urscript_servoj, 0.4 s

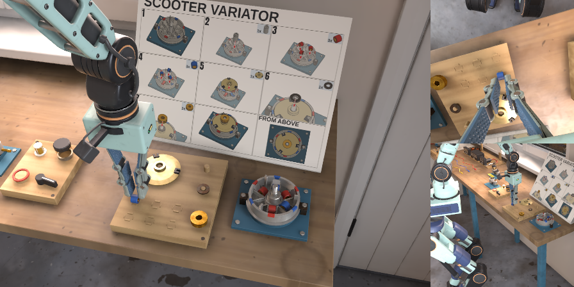R joints 4 24 7 125 -5 30 -15, 418 12 812, 0 0 -100, -36 93 0, 13. Torso joints 288. Camera 86 -389 1415, 59 40 -71, 55 -84 -1
servoj([0.0716, 0.4262, 0.1137, 2.1847, -0.0876, 0.5298, -0.2560])
rq_move(231)
set_torso([0.288])

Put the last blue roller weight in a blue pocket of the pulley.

servoj([0.0577, 0.3712, 0.1020, 2.1768, -0.0796, 0.5914, -0.2165])
rq_move(239)
